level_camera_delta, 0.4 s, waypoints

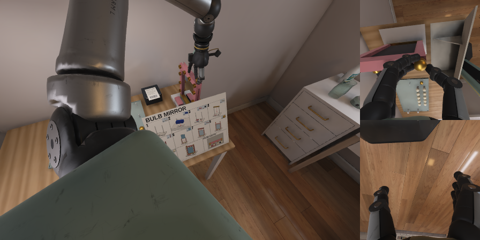R 261 1115 -313, 8 99 -9, 73 1 69, 126, tips 0 -79 143, 23 77 145, 0 78 144, -23 78 145. L 88 428 583, 0 100 0, 22 0 -97, 21, tips 0 20 144, 23 -9 146, 0 -18 147, -23 -78 145. Base. Head 49 53. Camera 1485, 0 80 60, 100 0 0

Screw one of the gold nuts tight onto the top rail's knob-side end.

R500500500500500500500t500499499i500500500m500500500r500500500 L500499499500499500499t500500499i500499500m500499500r500500500 B500500500 E500500
